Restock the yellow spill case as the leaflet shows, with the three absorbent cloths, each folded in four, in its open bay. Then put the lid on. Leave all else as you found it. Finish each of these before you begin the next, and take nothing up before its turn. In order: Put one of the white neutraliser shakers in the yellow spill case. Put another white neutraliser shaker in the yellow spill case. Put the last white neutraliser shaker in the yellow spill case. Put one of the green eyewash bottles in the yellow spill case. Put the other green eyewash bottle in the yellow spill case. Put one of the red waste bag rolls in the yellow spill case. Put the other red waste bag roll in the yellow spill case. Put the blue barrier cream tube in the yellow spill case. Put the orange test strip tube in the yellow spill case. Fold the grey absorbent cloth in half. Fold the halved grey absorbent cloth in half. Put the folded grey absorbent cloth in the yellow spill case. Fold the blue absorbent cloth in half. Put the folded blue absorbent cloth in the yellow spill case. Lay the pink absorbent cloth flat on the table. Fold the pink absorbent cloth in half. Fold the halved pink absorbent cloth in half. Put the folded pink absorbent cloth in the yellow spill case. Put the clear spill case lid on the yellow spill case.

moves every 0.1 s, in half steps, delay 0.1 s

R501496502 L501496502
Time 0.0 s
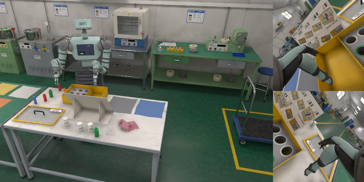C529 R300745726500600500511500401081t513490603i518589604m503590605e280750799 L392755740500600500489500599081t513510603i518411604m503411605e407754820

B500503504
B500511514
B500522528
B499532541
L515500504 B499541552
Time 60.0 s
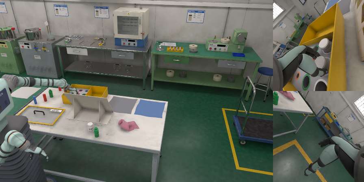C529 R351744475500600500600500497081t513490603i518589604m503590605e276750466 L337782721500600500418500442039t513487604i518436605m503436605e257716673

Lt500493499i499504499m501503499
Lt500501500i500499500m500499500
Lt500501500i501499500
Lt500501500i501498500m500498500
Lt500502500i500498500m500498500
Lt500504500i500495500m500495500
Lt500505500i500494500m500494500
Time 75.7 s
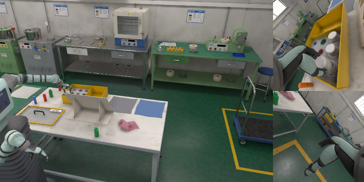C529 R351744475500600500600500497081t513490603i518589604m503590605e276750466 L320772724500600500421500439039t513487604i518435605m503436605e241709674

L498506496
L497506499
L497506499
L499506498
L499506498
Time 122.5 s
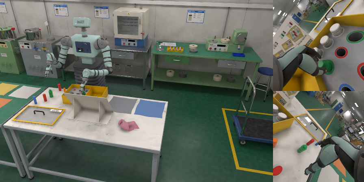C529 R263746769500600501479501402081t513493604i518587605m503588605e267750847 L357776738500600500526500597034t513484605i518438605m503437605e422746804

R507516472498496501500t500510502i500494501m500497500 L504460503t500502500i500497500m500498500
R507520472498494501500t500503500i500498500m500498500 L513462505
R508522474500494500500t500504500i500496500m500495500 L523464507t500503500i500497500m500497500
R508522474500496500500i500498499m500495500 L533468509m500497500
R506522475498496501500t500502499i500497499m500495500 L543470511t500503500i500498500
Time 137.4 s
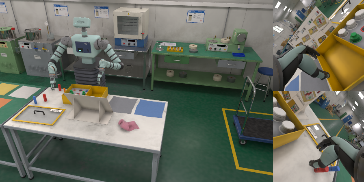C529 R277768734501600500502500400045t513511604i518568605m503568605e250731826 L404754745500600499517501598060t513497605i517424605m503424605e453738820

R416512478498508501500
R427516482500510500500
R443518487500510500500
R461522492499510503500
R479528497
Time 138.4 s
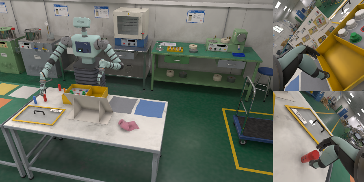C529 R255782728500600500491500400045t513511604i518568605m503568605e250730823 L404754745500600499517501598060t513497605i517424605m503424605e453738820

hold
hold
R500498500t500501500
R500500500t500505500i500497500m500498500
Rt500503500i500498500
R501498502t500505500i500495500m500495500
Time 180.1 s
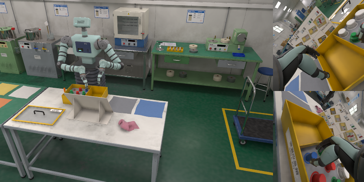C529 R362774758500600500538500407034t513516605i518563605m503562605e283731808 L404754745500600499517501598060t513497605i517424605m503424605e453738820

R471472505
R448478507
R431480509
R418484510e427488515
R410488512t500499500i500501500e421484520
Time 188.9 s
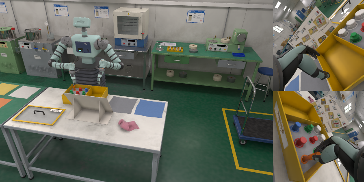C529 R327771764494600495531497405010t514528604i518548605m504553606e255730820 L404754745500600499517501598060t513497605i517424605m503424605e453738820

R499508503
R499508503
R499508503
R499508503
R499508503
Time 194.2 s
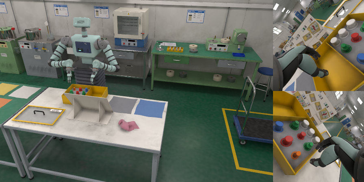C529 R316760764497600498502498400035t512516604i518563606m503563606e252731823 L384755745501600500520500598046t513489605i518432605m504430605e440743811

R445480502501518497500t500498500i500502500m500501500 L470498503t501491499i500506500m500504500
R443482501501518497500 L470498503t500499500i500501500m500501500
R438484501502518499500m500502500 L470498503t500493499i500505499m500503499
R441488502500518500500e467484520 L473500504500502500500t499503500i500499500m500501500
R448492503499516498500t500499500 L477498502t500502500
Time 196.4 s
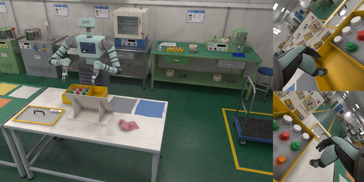C529 R314755755500600500479500402039t512513604i518565606m503566606e264726821 L395755738500600500520500598040t513487604i518435605m503434605e456745799

B510559503
B510563504
B510565504
B511567504
B511568505
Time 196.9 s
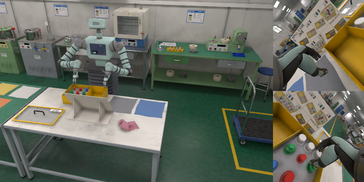C529 R348755741500600500481500402039t512513604i518565606m503566606e297726807 L429755725500600500519500598040t513487604i518435605m503434605e490745787

B511569505
B511568504
B511566504
B510563504
B510560504
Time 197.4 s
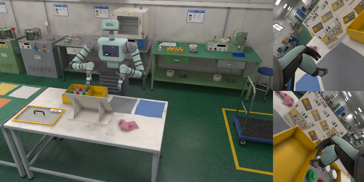C529 R386755727500600500482500402039t512513604i518565606m503566606e333726792 L467755712500600500517500598040t513487604i518435605m503434605e526745776

R497498504 B509556504
B508551503
B508545503
B507539503
B505532502
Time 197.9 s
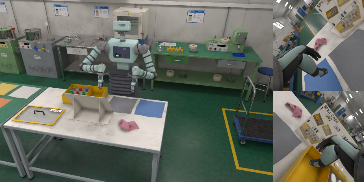C529 R415755717500600500484500401039t512513604i518565606m503566606e360726781 L497755703500600500516500599040t513487604i518435605m503434605e553745768

B504525501
B503518501
B502510501
hold
hold
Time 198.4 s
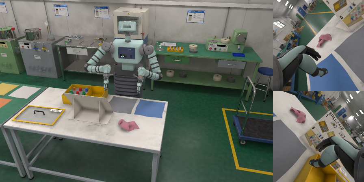C529 R426755713500600500484500401039t512513604i518565606m503566606e368726778 L507755700500600500516500599040t513487604i518435605m503434605e561745765

R496504497 L488500497
R503510488 L484508490
R507518479500502500500 L480516481500502500500
R509524472500504500500 L474522475500504500500
R509532467500504500500 L468530471
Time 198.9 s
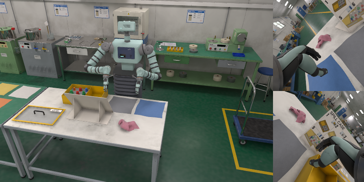C529 R425759709500600500483500401039t512513604i518565606m503566606e371728776 L502758697500600501517499599040t513487604i518435605m503434605e558745762

R506536466498504501500 L461534470498504501500
R502538468498504501500 L462536472498504501500
R504540471499504498500 L465538473498504501500
R505542473499504498500 L468540475498504501500
R504542476498504501500 L472540478500504500500
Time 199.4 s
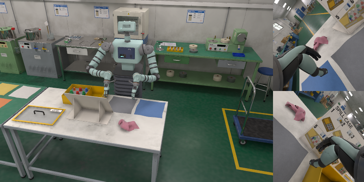C529 R427770700500600501479501402039t512513604i518565606m503566606e377730773 L492769688501600500520500598040t513487604i518435605m503434605e552744756

R503542479498504501500 L476542478501504502500
R500542482 L480544481499504503500
R500544487499502498500e514504491 L481544484498504501500
R499546489e514504493 L484546485
R497546490498502501500e515506495 L487548486498502501500
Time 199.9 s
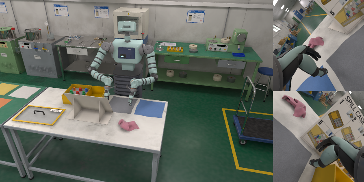C529 R427783694500600500476500403039t512513604i518565606m503566606e381732771 L486782682501600501523499597040t513487604i518435605m503434605e547743753

R498546492 L489548490498502501500
R499544494 L492546493
R500536496 L496540495
R499526498 L498530496
R501518502 L499520498
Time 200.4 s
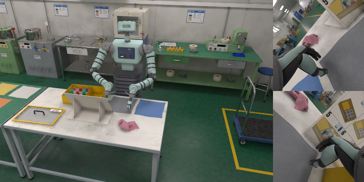C529 R427796692500600500476500403039t512513604i518565606m503566606e386734770 L484796679500600500524500597040t513487604i518435605m503434605e543743752

R501508502 L498508501
L501500502
hold
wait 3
R501498502
R504498503 L503496501
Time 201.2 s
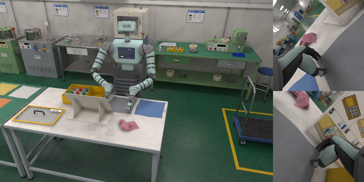C529 R427798691500600500476500403039t512513604i518565606m503566606e386735770 L484798678500600500524500597040t513487604i518435605m503434605e543743752

hold
R501496502
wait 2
R501500502 L501500502
R501504502 L501506502
R501504502 L499510503
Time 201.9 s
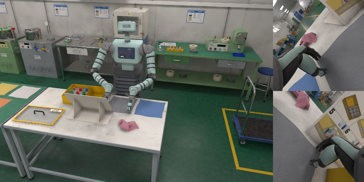C529 R427799692500600500476500403039t512513604i518565606m503566606e387735770 L484798678500600500524500597040t513487604i518435605m503434605e543743752

R501502502 L501512502
R499502503 L501508502
L501508502
L501506502
R501500497 L501504502
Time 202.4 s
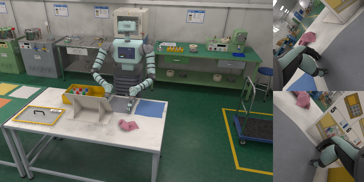C529 R427800692500600500476500403039t512513604i518565606m503566606e387735770 L484800678500600500524500597040t513487604i517435605m503434605e542743752

hold
R501500502
L502502504i500499500
R501500502i500501500 Lt500499500i501498500
R501502502t501504500i500497500m500498500 Lt500495500i500503500m500501500
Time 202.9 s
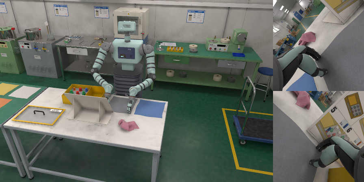C529 R427800692500600499476499403039t512513604i518565606m503565605e387735770 L484800678500600500524500597040t513487604i518435605m503434605e542743752

R502502504t501511499i500492499m500496499 L502502504t501484497i500510498m500505499
R501502506t502521496i499486497m500493498 L503504505t502473493i499517496m500509498
R501502506t503530490i499479494m500489497 L503504505t503468489i499521494m500512497
Rt503527490i499482494m500489497 L503502505i500517495m500511498
R503500505t501513495i500490497m500492499 L503500505t499517505i501490503m500498502
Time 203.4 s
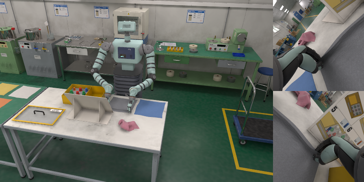C529 R427801692500600500476500403003t514537599i517549602m503555602e387736771 L484801679500600500524500597001t514462599i517451602m504446602e542743753

Rt500502500i500497500m500497501 L502500508t499515506i501492504m500495503
R501498506t499498502i500498501m500500502 L502502508t498520505i500490503m500494503
R501500506t499497502i500499501 L503504507t499510503i500494503m500498503
R500502504t499493502i500502501m500502501 Lt499507502i500495502
R502504504t499491503i500505502m500502502 L503506505t500500501i500499501m500501501
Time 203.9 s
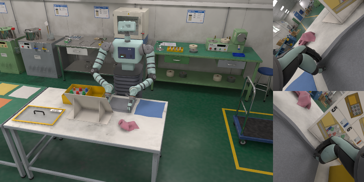C529 R428801694500600499476499403004t514534602i517549603m503552604e387736771 L484800680500600499524501597024t513479605i517443606m504442606e543744753

R502504504t499490503i500506502m500503502 Lt501487497i500506498m500504498
R501504506502500499500t500497501i500504501m500502501 L503508507t502476492i500515495m500508497
R501504506t500506499i500498500m500499500 L503506507t504469486i500520492m500511495
R501504506t502515495i500491497m500495498 Lt503475488i499516494
R501502506t503524489i500484494m500492497 L502500504i499513494m500506498
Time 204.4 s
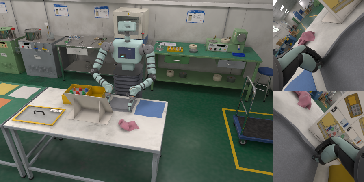C529 R428801694500600500476500403004t513534602i517548604m503551604e387736772 L485801681500600500524500597000t514463601i518453603m504452602e544744754

R501502506t503524487i500484493m500492497 L503500505
R501502506 L503502507t503480489i500515494m500503500
R501502506t502522488m501494498 L503504507t503480489m500504499
R501500506t503521489i493488495 L503504505i499516493
R501500506m501494498 L503504505t502479488i497516493m500505498
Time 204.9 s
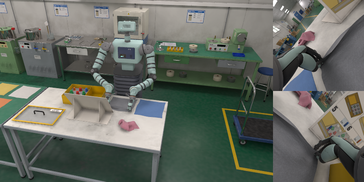C529 R428801695500600500476500403000t513539601i523545603m504548603e386737773 L485801682500600499524501597000t514461601i519452603m504454602e544745755

R501502506t504521488i493487494m500493497 L502504508i497517493
R500504504t505521488i497484492m500492497
Ri499483492 Lt502478488
Lm501504499
Lm501505499
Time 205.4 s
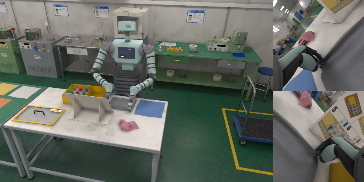C529 R428801696500600500476500403000t510539601i517546604m503548604e386737773 L485800683500600499524501597000t514461601i520453604m504455602e544745756

Rt506522488 Li496517492
Lt502477487m500505498
Li496518492
Rm501491496
Ri499482491
R501498502 L503502501t503476486i497519491m500506497
R501492502 L504494503
R499480503t506523487 L504482505
R501464506m500490496 L503466507
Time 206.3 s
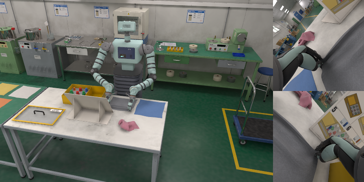C529 R428800696500600500476500403000t511539601i518546604m504548604e385737773 L485800683500600500524500597000t513461602i518453604m503456603e545745756

R502456513 L503456512
R504452518 L503452516
R506452522 L506452522
R506454526e486496509 L508454525
R508458530e487498511 L508456530
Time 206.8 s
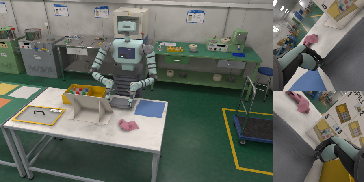C529 R429788700500600500476500403000t510539602i519546604m503548604e382736776 L486788687500600500524500597000t513461602i518453605m503456603e548746759

R509460533e489502514 L510460535
R510464540 L510466540
R510470544 L512470543
R513476545 L513476545e517506525
R512484548 L512484548e517506527
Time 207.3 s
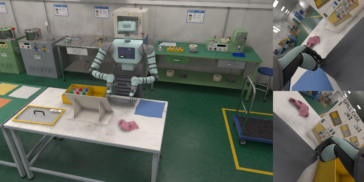C529 R432778710500600500476500403000t510539602i519546604m503548604e380738782 L489778697500600500524500597000t513461602i518453605m503456603e553748766

R513492551 L513492549
R513498551 L513498551
R513504549 L513504549
R512514548e500510527 L512512548
R513522545e499508525 L513522545
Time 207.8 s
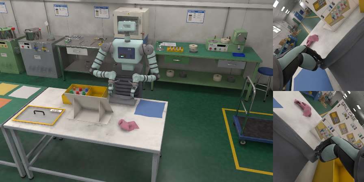C529 R435778724500600500476500403000t510539602i519546604m503548604e380742790 L492778711500600500524500597000t513461602i518453605m503456603e557750777

R510528540 L512530539
R508536534 L509536533
R506540526 L507540528
R505540520i498481491 L505540520
R504538513 L504538513
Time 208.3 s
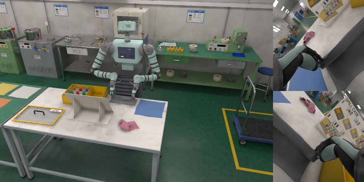C529 R438788733500600500476500403000t510539602i519546604m503548604e380744797 L494788720500600500524500597000t513461602i518453605m503456603e561750785

R502532508e497500499 L502532508e509498500
R500524504t506524486m501490495 L502522504
R499512503i499481490 L501512502
R501502502 L501504502
hold
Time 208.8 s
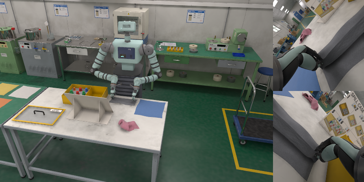C529 R438795734500600500476500403000t510539602i517546605m503548604e380744797 L495795721500600500524500597000t513461602i518453605m503456603e563750785

hold
hold
hold
R498492496 L500492496
R497488493 L499486494
R497482488 L497480490
